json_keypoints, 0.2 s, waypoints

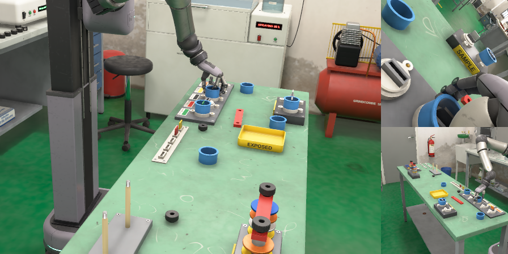R 447 -94 40, 3 0 -100, 100 -8 3, 40, tips 14 13 104, 21 63 105, 5 67 104, -8 36 47. Base. Camera 579 -1645 576, -12 91 -40, 99 16 6
{"arm": {"points": [444.3, -94.8, 160.1, 417.8, -91.9, 39.4, 477.2, -96.6, 41.0], "thumb": [13.8, 12.7, 104.4], "index": [21.0, 62.5, 105.1], "middle": [5.1, 67.3, 104.5], "ring": [-8.3, 35.8, 46.5]}, "base": [0.0, 0.0, 0.000]}

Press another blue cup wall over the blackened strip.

{"arm": {"points": [445.7, -97.3, 168.7, 425.0, -95.4, 48.3, 470.0, -98.9, 49.0], "thumb": [13.0, 27.2, 102.4], "index": [18.8, 58.2, 104.1], "middle": [5.1, 58.7, 104.0], "ring": [-8.3, 36.8, 46.5]}, "base": [0.0, -0.4, 0.000]}
